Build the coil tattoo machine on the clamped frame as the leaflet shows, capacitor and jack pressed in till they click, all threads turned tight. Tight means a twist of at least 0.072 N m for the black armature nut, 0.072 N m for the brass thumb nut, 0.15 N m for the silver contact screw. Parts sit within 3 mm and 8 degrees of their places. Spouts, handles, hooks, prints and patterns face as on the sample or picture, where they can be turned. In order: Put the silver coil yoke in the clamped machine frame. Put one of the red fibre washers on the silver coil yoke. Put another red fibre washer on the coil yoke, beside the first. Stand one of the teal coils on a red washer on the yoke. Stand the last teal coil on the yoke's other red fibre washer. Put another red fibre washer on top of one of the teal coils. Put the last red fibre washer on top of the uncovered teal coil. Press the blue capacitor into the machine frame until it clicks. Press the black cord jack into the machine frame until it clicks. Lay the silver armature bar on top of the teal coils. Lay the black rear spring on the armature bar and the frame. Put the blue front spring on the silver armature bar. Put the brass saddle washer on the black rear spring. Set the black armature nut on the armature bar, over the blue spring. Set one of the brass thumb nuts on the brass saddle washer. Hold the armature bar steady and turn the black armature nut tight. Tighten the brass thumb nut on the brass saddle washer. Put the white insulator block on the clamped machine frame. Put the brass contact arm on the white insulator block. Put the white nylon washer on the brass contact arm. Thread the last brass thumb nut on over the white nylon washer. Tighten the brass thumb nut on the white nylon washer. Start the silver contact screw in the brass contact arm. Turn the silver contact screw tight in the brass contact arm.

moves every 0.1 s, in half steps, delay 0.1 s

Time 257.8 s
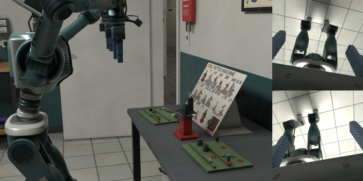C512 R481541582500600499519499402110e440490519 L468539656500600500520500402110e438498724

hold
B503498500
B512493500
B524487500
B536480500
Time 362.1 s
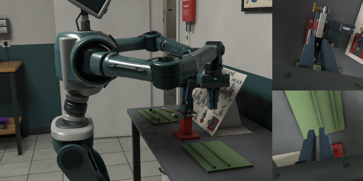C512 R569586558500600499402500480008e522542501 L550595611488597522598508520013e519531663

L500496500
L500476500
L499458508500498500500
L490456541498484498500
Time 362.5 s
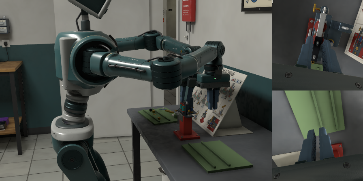C512 R569586558500600499402500480008e522542501 L551592611488597522598508521018e519530663

L481470578496468497500e487470597
L476486604495458495500
L473500609495454495500
L473510609495452495500
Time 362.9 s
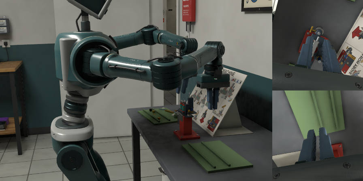C512 R569586558500600500402500480008e522543501 L546587630486598514588505546018e514524686

L475520608495454493500
L476530606497456494500
L478538604499456494500
L478542604499456494500
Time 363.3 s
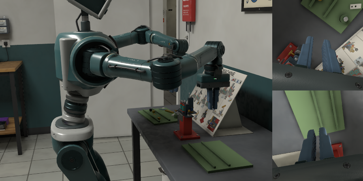C512 R569586558500600500402500480008e522542501 L541591650488599508571504570018e507525704

L478544604499458494500
L478546604501458492500e430514573
L478546602501458492500
L480544602499458492500
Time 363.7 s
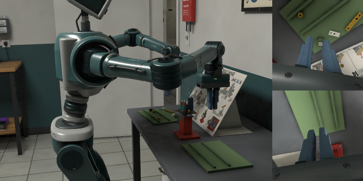C512 R569586558500600500402500480008e522543501 L536602675492600504543500590018e489530726

L480544602499458492500
L480544602499458492500
L481544598499460494500
L482540588499464494500
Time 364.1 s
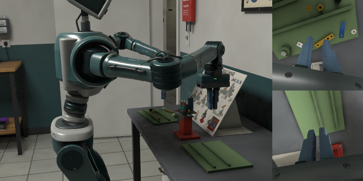C512 R569586558500600500402500480008e522543501 L531611697497600501514500599018e472536736

L486534571501470494500
L492530545501482496500
L497528522500490498500
L499518508
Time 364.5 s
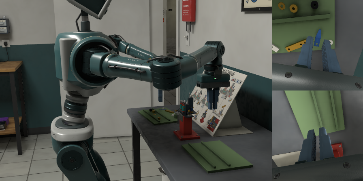C512 R569586558500600500402500480008e522543501 L529618708500600500498500600018e465539739

hold
hold
hold
hold
L498514498500498500500e506498501
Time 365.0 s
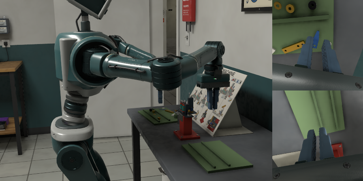C512 R569586558500600499402500480008e522543501 L529619708500600500498500600018e465539739

L494530497502496500500e506502499
L492540499e508508497
L496542499
L498534500
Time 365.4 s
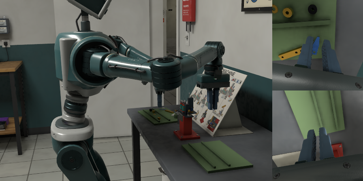C512 R569586558500600499402500480008e522543501 L528626708500600501496499600018e467540738

L498524500
L500510500
hold
hold
L500502500500500500491
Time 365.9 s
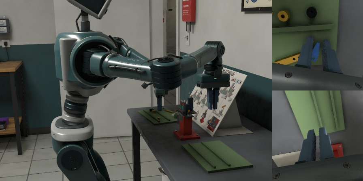C512 R569586558501600500402500480008e522542501 L528629708500600501496499600018e467541738

hold
hold
L500502502500500500497
hold
hold
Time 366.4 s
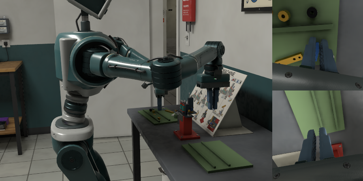C512 R569586558500600500402500480008e522542501 L528629708500600501496499600009e467541738

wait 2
L503480494500502500500
L504460484500506500500
L513448451500522498500
L517452418500538500500
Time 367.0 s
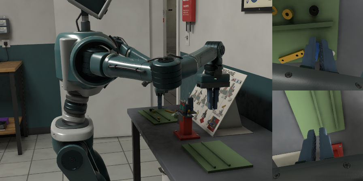C512 R569586558500600499402500480008e522543501 L528624705500600501500499600009e468540737

L522452400500548500500e562478472
L524454396500550500500
L524454398500548500500
L522452396500548502500
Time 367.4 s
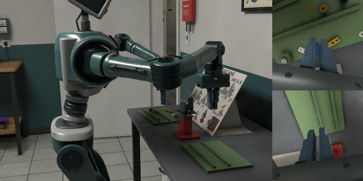C512 R569586558500600499402500480008e522542501 L533615687501600501529499596009e478536733

L524452396500548502500
L524454398500548500500e568476443
L524454398498548500500e563474440
L524452396498548500500e562476432
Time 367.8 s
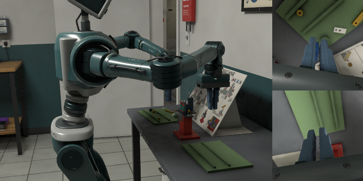C512 R569586558500600499402500480008e522542501 L538605665500600501560499580009e493532722

L524452396500548500500e558478427
L524454398500548500500e555480421
L524454398500548500500
L523456402498546500500
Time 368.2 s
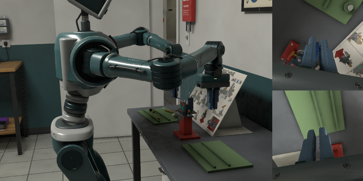C512 R569586558500600499402500480008e522542501 L543595643500600501584499554009e506527707

L520462414498540500500
L518472430500532500500
L512492455500522500500
L505508474500512500500
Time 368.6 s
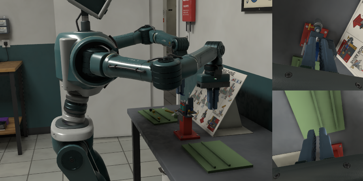C512 R569586558500600499402500480008e522542501 L548587625500600501596500527009e513525691

hold
L500504498
L502502500498500498500
hold
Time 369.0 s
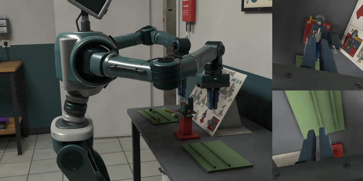C512 R569586558500600499402500480008e522542501 L548588621500600501598500521009e514526688

hold
L501504492498504500500
L504508486498510500500
L504510488
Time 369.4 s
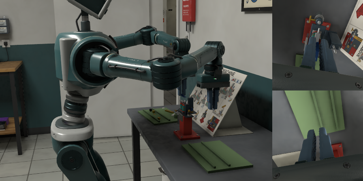C512 R569586558500600499402500480008e522542501 L548589620501600499598499519009e515526687

L503508496
L500510500
L500512500
L500514500
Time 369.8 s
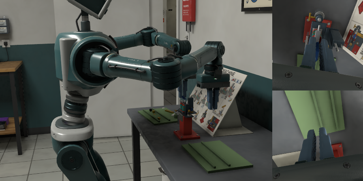C512 R569586558500600499402500480008e522542501 L549591619501600499599499517009e515527686

L500514500
L500512500
L500508500
hold
